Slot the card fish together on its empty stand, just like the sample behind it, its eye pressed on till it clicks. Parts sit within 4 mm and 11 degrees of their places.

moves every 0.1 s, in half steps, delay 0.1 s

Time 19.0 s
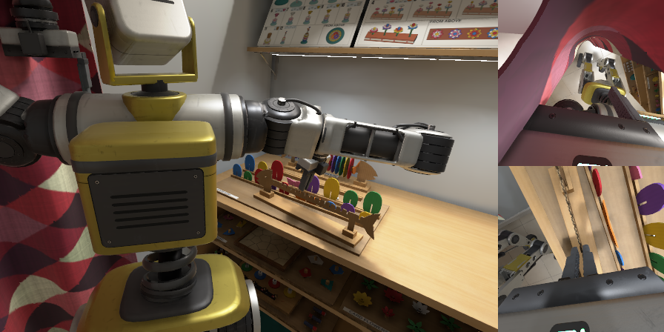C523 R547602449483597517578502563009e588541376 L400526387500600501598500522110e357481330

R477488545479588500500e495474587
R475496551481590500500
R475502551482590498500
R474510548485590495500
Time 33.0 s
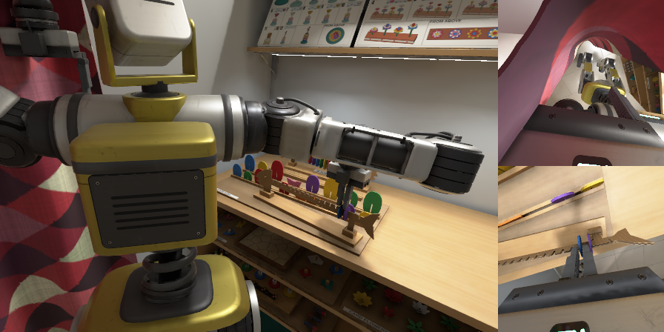C523 R573603424500600500571500430009e584541353 L400526387500600501598500522110e357481330

R472468533500512500511e512500542
R451474560499522502500e520498576
R434480581500532500500e522490606
R427484590500540500500e516482621
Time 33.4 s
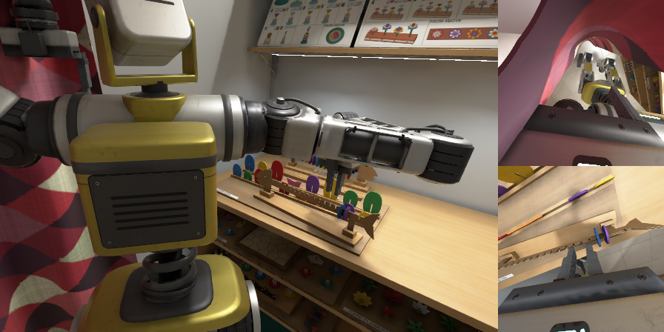C523 R567597431500600500565500424020e586540362 L400526387500600501598500522110e357481330

R424486591500546500500e504480625
R425488589500550500500
R427492590502550501500
R426496592502548501500
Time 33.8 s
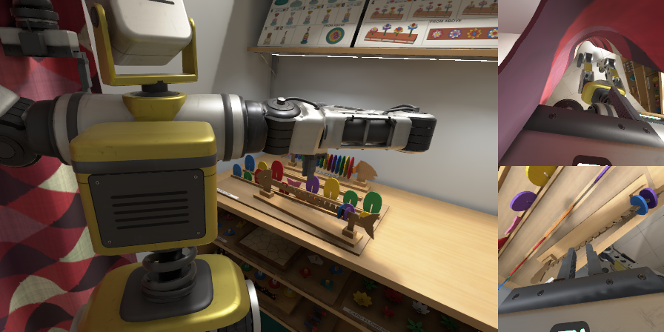C523 R549593453500600500532499405020e587536389 L400526387500600501598500522110e357481330

R424498591502548501500
R424504591500548500500
R424508591500548500500
R424514591502548501500
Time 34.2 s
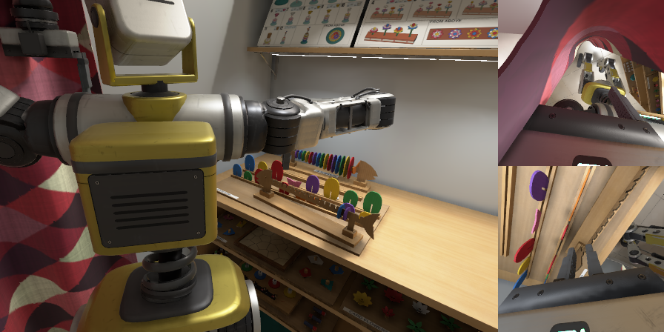C523 R535594471500600499500499400020e578530415 L400526387500600501598500522110e357481330

R425520589502548501500e423490589
R427530590502548501500
R426538592502548501500
R427548590502544501500
